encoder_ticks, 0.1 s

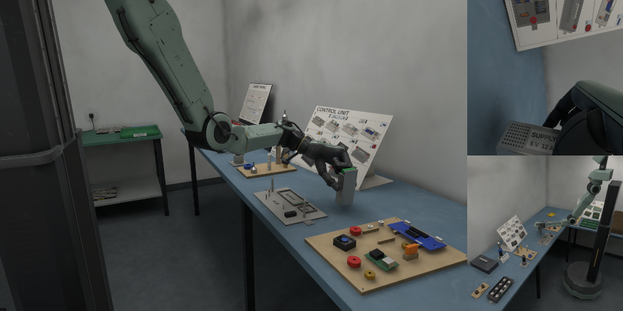R joints -33 23 62 -63 -73 26, 669 130 888, 10 -77 -63, 100 6 8, 25, tips 20 25 148, 21 86 150, 8 53 77, -14 50 68. Torso joints 749. Base. Camera 121 -662 1255, 22 93 -27, 97 -25 -5
1674,2307,2758,1327,1215,2349,25,20,25,148,21,86,150,8,53,77,-14,50,68,749,0,0,2048

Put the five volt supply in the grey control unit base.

1683,2261,2893,1452,1207,2314,10,22,56,140,24,56,141,8,54,76,-14,52,68,749,0,0,2048
